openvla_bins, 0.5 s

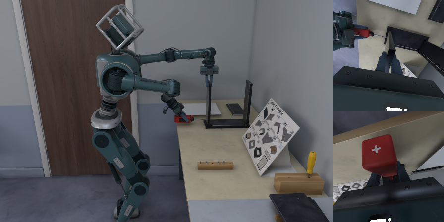R 137 52 1998, 66 69 28, -1 -36 93, 42. L 274 -170 1920, 2 94 35, 100 -3 1, 15. Base. Camera 829, -1 -93 -36

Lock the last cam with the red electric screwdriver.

130 128 128 128 128 128 74 128 128 128 128 128 128 1 128 128 128
